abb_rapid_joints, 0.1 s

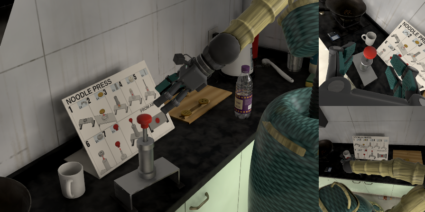R joints 153 20 76 133 90 37 79, 424 214 1152, 48 58 -66, 77 -63 0, 80. Torso joints 499. Base. Camera -529 912 1770, 71 -51 -48, -60 -80 -3
MoveAbsJ [152.7,19.7,76.3,133.1,89.7,37.4,78.7], vmax, fine, tool0;
g_MoveTo 80.3;
Set_torso [499.4];
Set_base [0.0,0.0,0.0];

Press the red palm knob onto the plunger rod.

MoveAbsJ [153.4,21.8,77.6,133.8,93.0,38.4,76.1], vmax, fine, tool0;
